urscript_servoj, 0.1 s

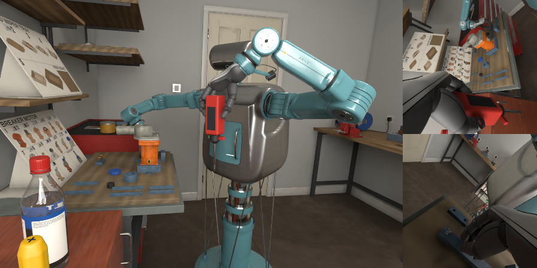R joints 76 77 -81 107 114 -99 -120, 312 -375 55, 0 0 -100, -87 50 0, 0, tips 15 39 124, 24 55 126, 6 51 125. L joints 109 69 -67 111 110 -77 -37, 459 270 325, 35 8 -93, -23 97 0, 36, tips 16 -21 124, 22 -72 126, 5 -72 126. Torso joints 296. Base. Camera 916 751 392, -64 -75 -19, -76 64 3
servoj([1.3222, 1.3396, -1.4061, 1.8643, 1.9832, -1.7252, -2.0940]) # right
rq_move(255) # right
set_thumb([0.015, 0.039, 0.124]) # right
set_index([0.024, 0.055, 0.126]) # right
set_middle([0.006, 0.051, 0.125]) # right
servoj([1.8961, 1.2120, -1.1738, 1.9365, 1.9169, -1.3455, -0.6428]) # left
rq_move(159) # left
set_thumb([0.016, -0.021, 0.124]) # left
set_index([0.022, -0.072, 0.126]) # left
set_middle([0.005, -0.072, 0.126]) # left
set_torso([0.296])
set_base([0.000, 0.000, 0.0000])

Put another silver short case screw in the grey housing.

servoj([1.3250, 1.3412, -1.4037, 1.8665, 1.9860, -1.7291, -2.0915]) # right
set_thumb([0.016, 0.042, 0.123]) # right
set_index([0.024, 0.053, 0.125]) # right
set_middle([0.006, 0.050, 0.125]) # right
servoj([1.8981, 1.2112, -1.1728, 1.9362, 1.9177, -1.3475, -0.6413]) # left
rq_move(198) # left
set_thumb([0.018, -0.047, 0.117]) # left
set_index([0.020, -0.053, 0.120]) # left
set_middle([0.005, -0.064, 0.124]) # left
set_base([0.000, 0.000, -0.0002])
